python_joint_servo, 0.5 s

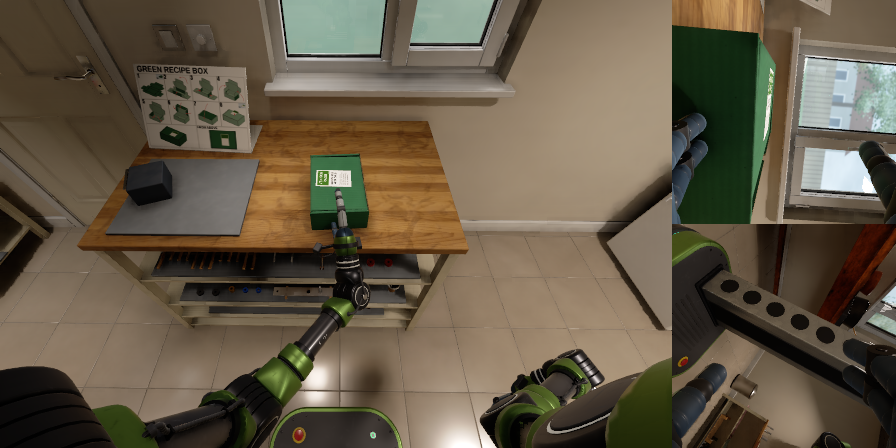R joints 64 11 57 7 -110 144, 147 -429 660, -68 68 -26, -51 -19 84, 92, tips 0 -55 145, 12 54 147, -12 54 147. L joints -37 9 74 -142 -63 -54, 646 -7 929, 99 16 0, 1 -1 100, 121, tips 0 70 146, 12 -68 146, -12 -69 147. Torso joints 559. Base. Head 0 52. Camera 107 -2 1558, 62 0 -79, 0 -100 0
right.servo_j([1.114, 0.200, 0.990, 0.117, -1.918, 2.507])
right.gripper.move(0.092)
right.move_thumb(0.000, -0.055, 0.145)
right.move_index(0.012, 0.054, 0.147)
right.move_middle(-0.012, 0.054, 0.147)
left.servo_j([-0.649, 0.157, 1.297, -2.475, -1.096, -0.937])
left.gripper.move(0.121)
left.move_thumb(0.000, 0.070, 0.146)
left.move_index(0.012, -0.068, 0.146)
left.move_middle(-0.012, -0.069, 0.147)
torso.move(0.559)
base.move(0.000, 0.000, 0.000)
head.move(0.000, 0.906)

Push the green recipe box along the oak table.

right.move_middle(-0.012, 0.055, 0.147)
left.servo_j([-0.671, 0.122, 1.398, -2.445, -1.060, -1.002])
left.gripper.move(0.120)
left.move_index(0.012, -0.068, 0.147)
left.move_middle(-0.012, -0.066, 0.148)
